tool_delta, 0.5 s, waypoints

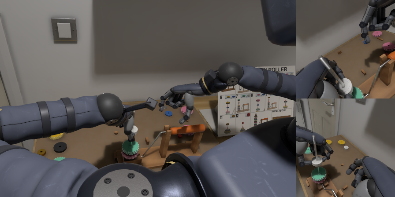R 129 459 561, -30 89 -34, -76 0 65, 45, tips 15 6 121, 15 88 122, 6 44 74, -10 40 66, -21 39 59. L 7 510 517, 30 95 3, 7 1 -100, 18, tips 17 -24 107, 17 -69 108, 6 -45 64, -10 -43 57, -22 -41 51. Base. Camera 670, 7 58 81, 99 -11 0

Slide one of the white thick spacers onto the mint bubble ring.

R500500500t500501500i500500500m500500499r500500500l500500500 L480501561501500500485t500496498i501506498m501500500r500500499l501500499 B500500500
